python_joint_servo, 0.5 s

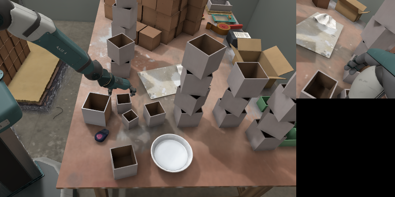R joints -76 44 102 -3 22, 187 601 938, -21 10 -97, 53 85 -3, 86, tips 15 -3 124, 21 98 126, 4 97 125. Torso joints 711. Base. Camera 775 180 1709, -46 48 -74, 65 75 8
arm.servo_j([-1.320, 0.769, 1.778, -0.058, 0.388])
arm.gripper.move(0.086)
arm.move_thumb(0.015, -0.003, 0.124)
arm.move_index(0.021, 0.098, 0.126)
arm.move_middle(0.004, 0.097, 0.125)
torso.move(0.711)
base.move(0.000, 0.000, 0.000)

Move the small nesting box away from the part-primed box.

arm.servo_j([-1.348, 0.850, 1.697, -0.059, 0.390])
